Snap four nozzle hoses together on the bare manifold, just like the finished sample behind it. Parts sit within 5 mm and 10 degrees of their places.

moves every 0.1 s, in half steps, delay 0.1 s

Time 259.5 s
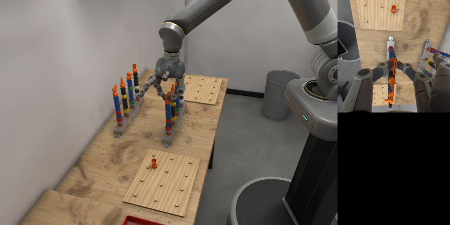C536 R493655484491600502404491527004t500486675i530607670m500514678r470607670e580531468

Rt500506498i500497502m500491497r500497502
Rt500507498i500494503m500490496r500494504
Ri500493504r500493504
Rt500506498i500495503m500492497r500496502
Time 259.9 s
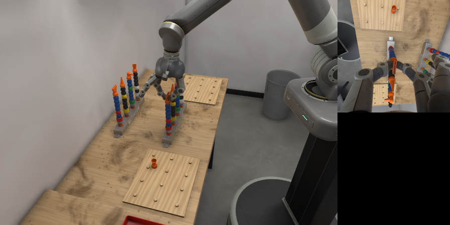C536 R493655484491600502404491527003t500486675i530603672m500513678r470603672e581531468

R500500500t500502499i500501499m500497499r500501499
R500502500t500499500i500505497m500501500r500505497
Rt500497500m500502500
Rt500496500m500503500
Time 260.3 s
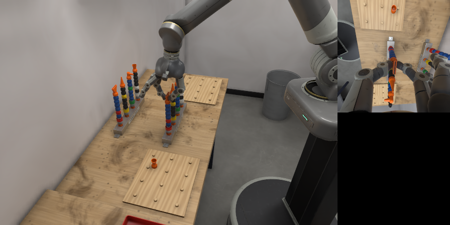C536 R493655484491600502404491527005t500486676i530603672m500514678r470604672e580531468

Rt500495500m500504500
Rt500486500i500510494m500511500r500509494
Rt500488500i500512492r500513491
Ri500513491m500508500r500514490
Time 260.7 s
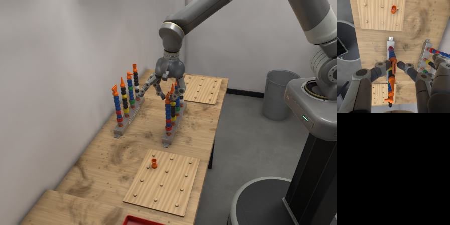C536 R493655484491600502404491527015t500480676i530606670m500519678r470607670e580531468

R501492498i500511492r500511492
R499472494i500508494r500508494
R493468478500502500500i500506495m500501500
R484490450r500502498
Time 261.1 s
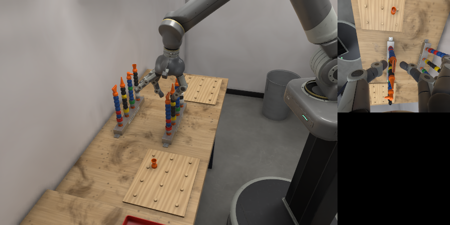C536 R493651483491600502404490527032t500471676i530622659m500526678r470623658e582530468

R476520427500504497500i500502498
R473544420
R474556426501504498500r500501499
R476564429501506498500
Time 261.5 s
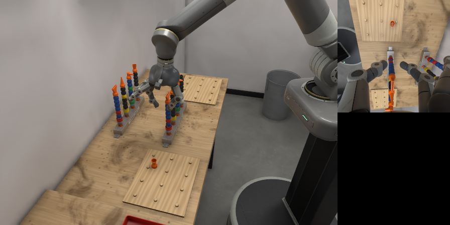C536 R488655470492600502405492529032t500471676i530624657m500527678r470624657e577533462

R477568432498504499500
R478572433498504499500
R481574437
R480576442499502502500
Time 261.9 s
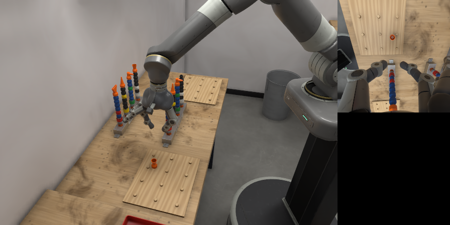C536 R482672453494600502406494533032t500471676i530624657m500527678r470625657e567543455

R484578447499504502500
R485578455500504500500
R489570468
R494554481499502502500
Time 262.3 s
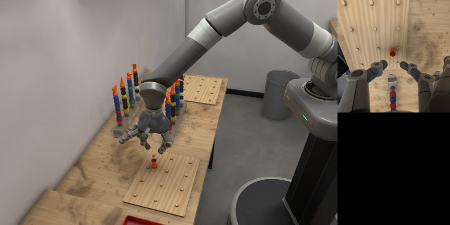C536 R479689442495600503407495536032t500471676i530624657m500527678r470625657e558554448

R497534493
R501514498
hold
R500498500
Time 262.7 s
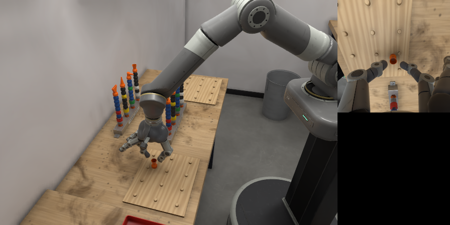C536 R478696440495600502407494536032t500471676i530624657m500527678r470625657e554560446

hold
hold
R500512500
R500526500
R500534500
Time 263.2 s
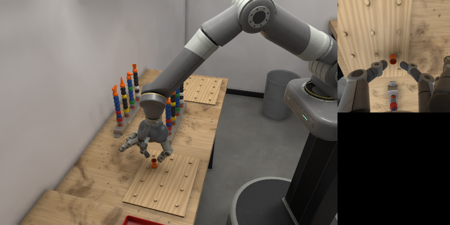C536 R478696440494600502407494536032t500471676i530624657m500527678r470625657e554560446

R500534500
R499526502
R502518501
R502510501
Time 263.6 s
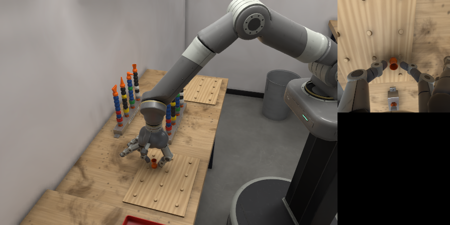C536 R478703440495600502407494536032t500471676i530624657m500527678r470625657e552565446

hold
hold
Rt500503500m500496500
Rt500504500m500495500
Rt500504500m500495500
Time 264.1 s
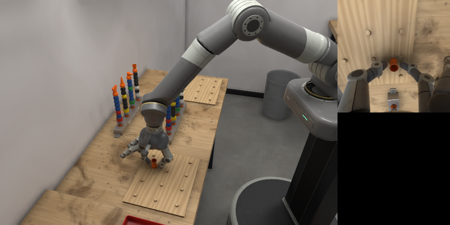C536 R478705441494600502407494536032t500471676i530624657m500527678r470625657e551565446

Rt500504500m500495500
Rt500504500m500495500
Rt500504500m500495500
Rt500504501m500495500
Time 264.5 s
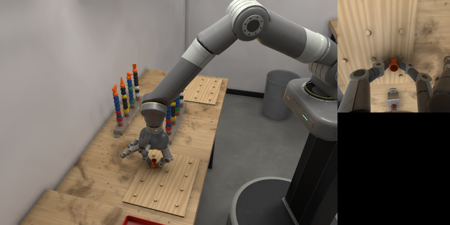C536 R478705441494600502407494536020t500477675i530624657m500520678r470625657e551565446

Rt500504501m500495500
Rt500499500m500499499
Rt500502499i500499501m500495498r500498501
R500498500t500504498i500495504m500492497r500493506
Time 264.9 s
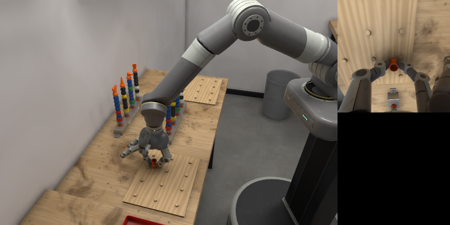C536 R478705441494600502407494536016t500478676i530624657m500517678r470625657e551565446

R500480500i500494505r500493506
R500456500t500506498i500493506r500494505
R500428500t500507498i500493505m500493498r500492506
R500408500i500492506m500491497r500492506
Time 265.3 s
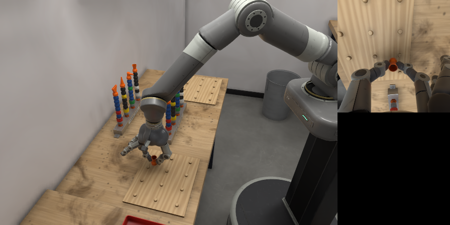C536 R478698441494600502407494537013t500479676i530618662m500516678r470617663e553562446

R501396506t500508497i500492505m500489496r500492505
R505394513501498498500i500492505m500488495r500492505
R509394526t500508497i500492505r500492505
R512400538i500492505r500492505
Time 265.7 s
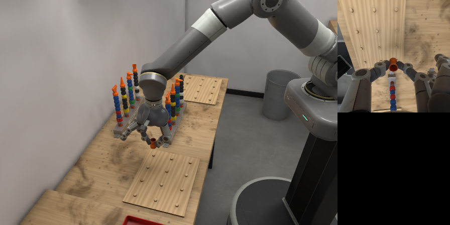C536 R479678442494600502407493536012t500480676i530610668m500516678r470609669e562550448

R516406553500498497500i500493504m500489496r500492505
R518414564i500492504r500492504
R521424574i500493504
R526432582501498498500
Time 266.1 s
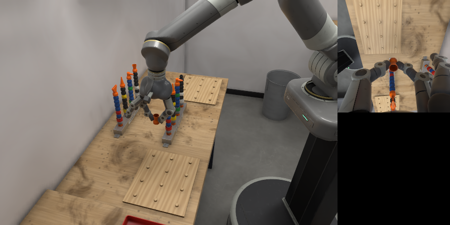C536 R482657453494600502406494535012t500480676i530601673m500515678r470600674e572538454

R525440589i500496502r500497501
R528446593500498497500
R528456596500498497500
R530462597500498500500
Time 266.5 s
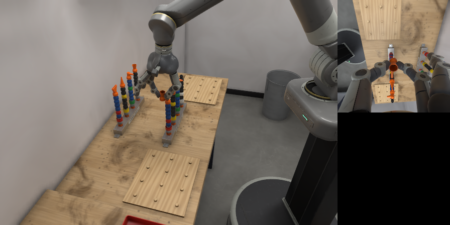C536 R488643472494600502406494533012t500480676i530595676m500515678r470595676e580531462

R530470600500498500500
R531476602501498498500
R531484602501498498500
R531488602
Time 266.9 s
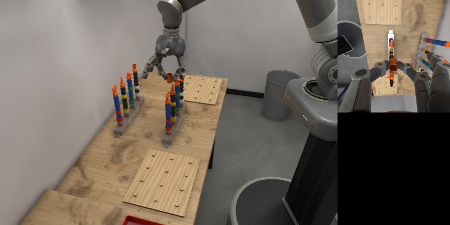C536 R495636494494600502405494531012t500480676i530595676m500515678r470595676e586528469

R532496603501498498500
R531504605
R531516605500498500500
R530526600
